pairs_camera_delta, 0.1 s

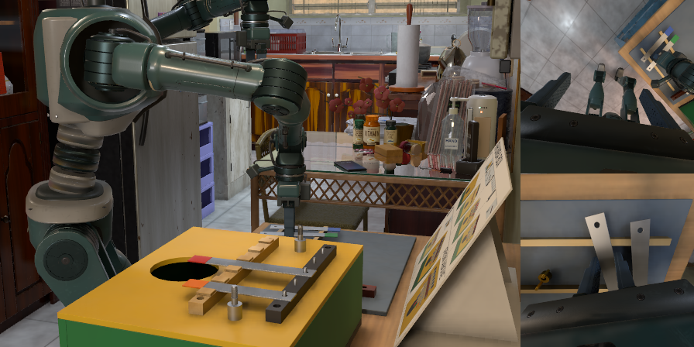R 65 129 1542, 1 97 22, 11 -22 97, 23. L -10 -231 1685, 1 98 22, 22 21 -95, 110. Base. Camera 498, -1 -97 -22

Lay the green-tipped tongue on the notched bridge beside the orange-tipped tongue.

R: position x=+0 y=-11 z=-2 grip=-8 | base forward=+0 left=+0 turn_left=+0.0
